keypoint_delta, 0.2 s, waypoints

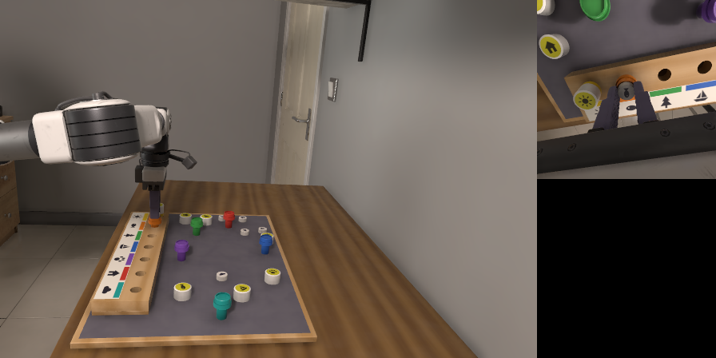R -248 380 938, 1 100 0, 17 0 -99, 21. Base. Camera 459, 2 28 96, 100 -9 0

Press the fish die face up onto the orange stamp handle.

R500503500498500514502500486 B500500500
